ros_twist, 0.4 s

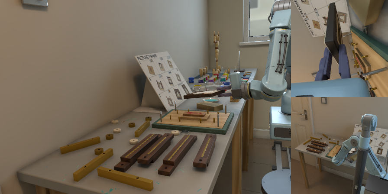R 373 394 88, 97 -18 -17, -16 7 -98, 15. Base. Camera 202 1417 304, 45 -87 -20, -89 -44 -7

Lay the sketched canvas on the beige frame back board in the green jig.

twist: {linear: {x: 0.020, y: 0.193, z: -0.009}, angular: {x: -0.01, y: 0.01, z: 0.65}}
gripper: {position: 0.000}
cmd_vel: {linear: {x: 0.000, y: 0.000}, angular: {z: 0.000}}
